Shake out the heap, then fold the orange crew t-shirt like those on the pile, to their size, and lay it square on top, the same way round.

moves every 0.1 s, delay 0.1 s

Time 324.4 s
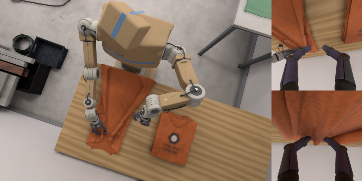C584 R432793202513572432599494513032t500475646i500524647e421748310 L504745229480593469584500446032t500525646i500476646e568678268

Re486484493
Re489482493
Re492481493
Re495480493
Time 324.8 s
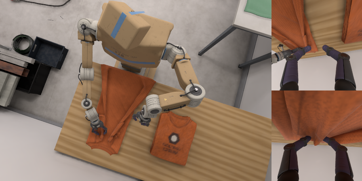C584 R432793202513572432599494513032t500475646i500524647e416742308 L504745229480593469584500446032t500525646i500476646e568678268

Re498480492
Re501481493
Re503482493
Re505483494
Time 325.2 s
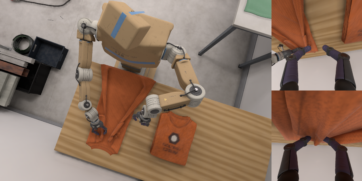C584 R432793202513572432599494513032t500475646i500524647e415735305 L504745229480593469584500446032t500525646i500476646e568678268

Re507486495
Re507488496
hold
Re505492497
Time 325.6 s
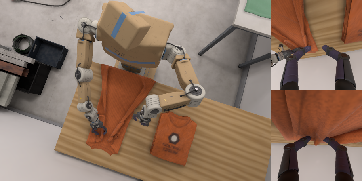C584 R432793202513572432599494513032t500475646i500524647e416731304 L504745229480593469584500446032t500525646i500476646e568678268

R500497504
R500494506e495493499
R500489509
R500486510
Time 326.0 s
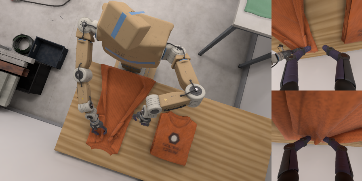C584 R432792202513572432599494513032t500475646i500524647e412728304 L504745229480593469584500446032t500525646i500476646e568678268

R500485509
R501486508
R501486508
R501485508
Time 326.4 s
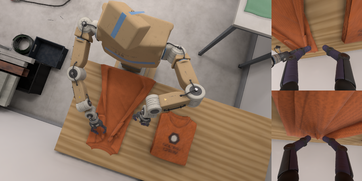C584 R432787205513572432599494513032t500475646i500524647e405726305 L504745229480593469584500446032t500525646i500476646e568678268

R500484509
R495482518503501500500
R489477528505502501500
R485473535507503501500
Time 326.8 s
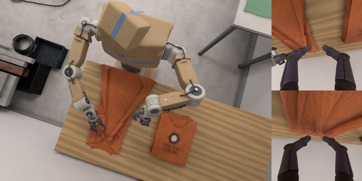C584 R431780210512574434599494512032t500475646i500524647e397723308 L504745229480593469584500446032t500525646i500476646e568678268

R485473537508503501500
R485473536508503501500e485477506
R485474536508503501500e486475507
R485474536509503502500e488471507
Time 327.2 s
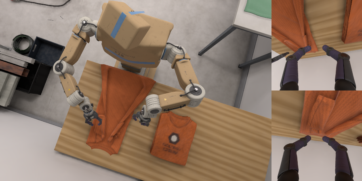C584 R425769225508580440600495507032t500475646i500524647e388714312 L504745229480593469584500446032t500525646i500476646e568678268

R486474536509503502500e490466508 Le498500500
R486474536509503501500e490460512
R485474536509504501500e492460514
R485472537509504502500e494459516
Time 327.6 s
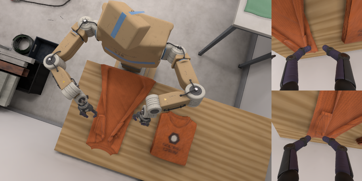C584 R418759240504586449600497502032t500475646i500524647e382699317 L504745229480593469584500446032t500525646i500476646e568678268

R486474536508503502500e496460518
R485473536508503501500e497460521
R485475535509503501500e499463522
R491482525507502501500e502475514
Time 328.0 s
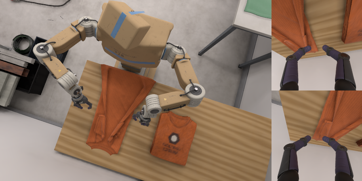C584 R412748255499591458600499496032t500475646i500524647e380683327 L504745229480593469584500446032t500525646i500476646e568678268

Re503489505
R500498502
hold
hold
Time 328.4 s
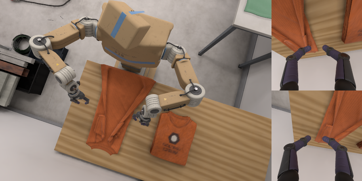C584 R410745259498593462600500495032t500475646i500524647e380680329 L504745229480593469584500446032t500525646i500476646e568678268

hold
hold
R501499501
hold
R501499501
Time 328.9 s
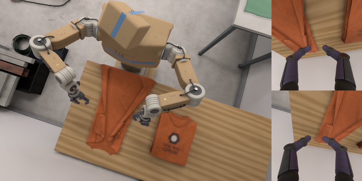C584 R410745259498593463600500495032t500475646i500524647e381679328 L504745229480593469584500446032t500525646i500476646e568678268

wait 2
B498500500
B487500500
B472501500
B458501500
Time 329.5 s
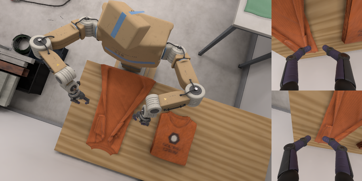C584 R411746262498593463600500495032t500475646i500524647e382679334 L504746231480593469584500446032t500525646i500476646e570678274

B450501500
B448502500
B454502500
L500501498500500500500 B466501501
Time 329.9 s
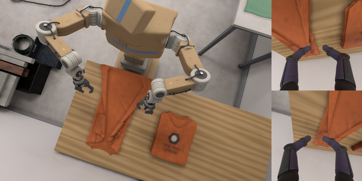C584 R419745283498593462600500495032t500475646i500524647e389679353 L512745253480593469584500446032t500525646i500476646e577678293

B483500501
hold
hold
hold
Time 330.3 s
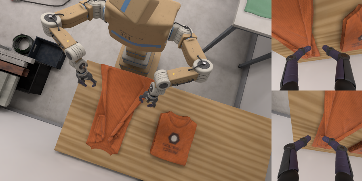C584 R420745288498593463600500495032t500475646i500524647e391680357 L514745257480593469584500446032t500525646i500476646e578678297

hold
L501497504
hold
hold
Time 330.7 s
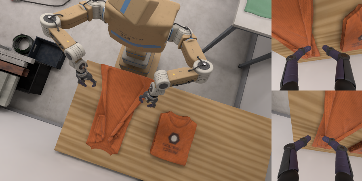C584 R421745288498593463600500495032t500475646i500524647e391679357 L514745258480593468584500446032t500525646i500476646e579678297

hold
hold
R504512517504500499500t500497500i500503500e499497503 L507512516504500498500t500504500i500496500e503497502
R508525533508500498500t500495500i500506500e497494508 L514525531508499497500t500506500i500494500e507495504
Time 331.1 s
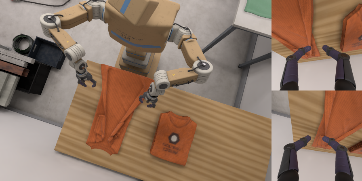C584 R421746288498593463600500495032t500475646i500524647e391679358 L514746258480593469584500446032t500525646i500476646e579677298

R509530540510500498500t500495500e497494508 L518530538509499496500e508501501
R509531541511500498500e496501503 L518531538510499496500e507509496
R508532540511500498500e494509499 L518532537510499496500e506513494
R508531539511499498500e493513497 L517532536510499496500e504514494
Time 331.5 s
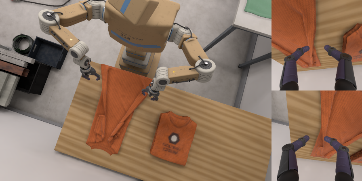C584 R424760305501597477600498495043t500470646i500530647e388679360 L522759274486597481585502447043t500530646i500471646e583679297

R509531539511499498500 L517531536510499495500
R509531540511500498500 L517531537511499495500
R509531540510500498500 L517531537511499496500
R509531538510500498500 L516531535509499496500
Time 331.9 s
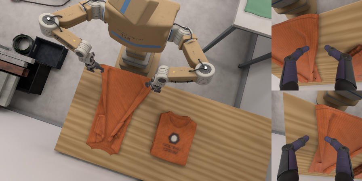C584 R428774322503600492600496495044t500470646i500530647e386686358 L529774290493600496586504449043t500531646i500470646e585686294

R506528525 L511528524506500497500
R503526513502500499500 L505526513
R502524507 L502524507
R502524506 L502524506
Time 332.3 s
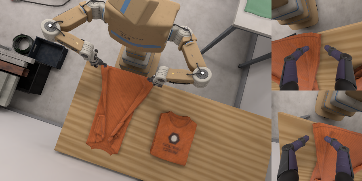C584 R430786332505600499600495494044t500470646i500530647e384694355 L533786298496600503586505450043t500531646i500470646e584694291

R501517504 L502517504
R501510502 L501510502
R500507501500500500500 L500507501
R500507501 L500507501
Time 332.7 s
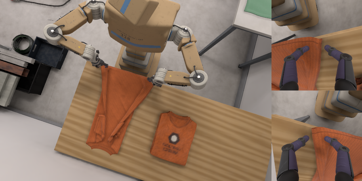C584 R431793333505600499600495495044t500470646i500530647e385698353 L533793300496600503586505450043t500531646i500470646e583699290

R500507501 L500507501
R501506501 L500506501
R501503501 L500503501
hold
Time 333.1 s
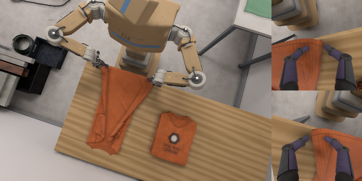C584 R431796333505600500600495495044t500470646i500530647e385700352 L533796300496600503586505450043t500530646i500470646e582701289

hold
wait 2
Rt500505500i500495500 Lt500496500i500504500
R502501501 L499501501
Ri500495500 Lt500496500i500504500
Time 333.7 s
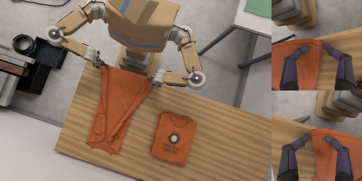C584 R431796333505600500600495495041t500471646i500528647e385700352 L533796299496600503586504450041t500530646i500472646e582701289

R503502501t500505500i500495500 L498501502t500496500i500504500
R503502500t500505500i500495500 Lt500496500i500504500
Ri500495500 L498501503t500496500i500504500
R504502501t500505500i500495500 L498501503t500495500i500504500
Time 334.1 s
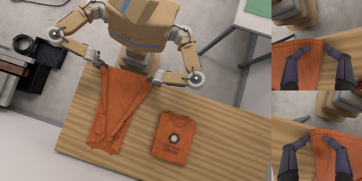C584 R431796333504600500600496495033t500473646i500523647e386700352 L533796300497600502586504450035t500528646i500476646e581701289

Rt500505500i500495500 L497501502i500504500
R504502501t500505500i500495500 L498501502t500495500i500504500
Rt500506500i500495500 L498501502t500495500i500504500
R504502501t500506500i500495500 L498501503i500504500
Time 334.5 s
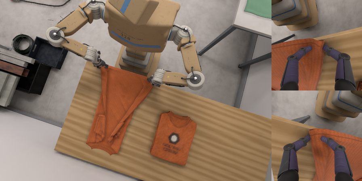C584 R432796333504600500600496495026t500475646i500517647e386700351 L532796300497600502586504450028t500525646i500480646e580701289

Rt500506500i500495500 L498501503t500495500i500504500
R503502501t500506500i500495500 L498501503t500495500i500499500
R503502501t500506500i500494500 Lt500495500
R504502501t500507500i500494500 L498501502t500495500
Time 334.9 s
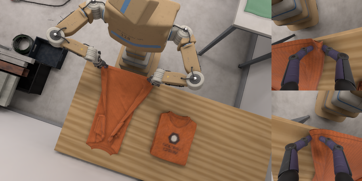C584 R433796332504600500600496495017t500479647i500513647e387700351 L531796300496600502586504450021t500521646i500483646e580701289

Rt500507500i500494500 L498501502t500495500
Rt500507499i500494499 Lt500495500
Rt500507499i500494500 Lt500495500
Rt500507499i500495500 Lt500495500
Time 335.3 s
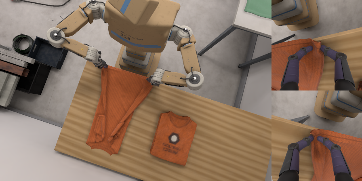C584 R433796332505600499600495495005t500485647i500507647e387700350 L531796300496600502586504450018t500517646i500481646e579701289

Ri500499500 Lt500495500
Rt500505499 L499501502t500495500
Rt500510496i500487494 Lt500495500
Rt500517492i500475487 Lt500495500
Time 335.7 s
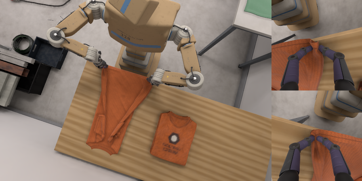C584 R433796332505600499600495495003t500487647i500506647e387700351 L531796301496600502586505450013t500511646i500481646e579701289

Rt500523488i500468480 Lt500495500
Lt500495500
Lt500495500
Lt500496500
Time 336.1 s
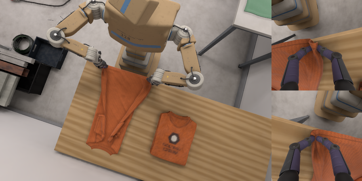C584 R433796332505600499600495495001t500487646i500505646e387700350 L531796301496600503586505450007t500505646i500482646e579701289

Lt500498499i500504499
Lt500491495i500516495
Lt500484490i500526488
Lt500482489i500529486
hold
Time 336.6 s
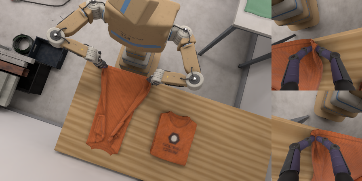C584 R433796332505600499600495495001t500488646i500505646e387700350 L531797301496600503586505450000t500501645i500485645e579701289

R501501502
R503496502500501498500 L498494503500499502500
R505490502500501497500 L495487504501498503500
R506485502500502496500 L494484505502498504500
R506483502500502496500 L494483506502498504500
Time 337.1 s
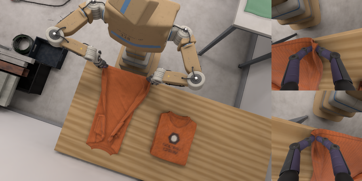C584 R435793333509600499599491493001t500488646i500505646e385699352 L529793302492600504587509452000t500501645i500485645e582699290

R506483502500502495500 L493483506502499504500
R506484502500502496500 L493484505502499503500
R504490502500502497500 L496490503501499502500
R501495501500501499500 L499495502
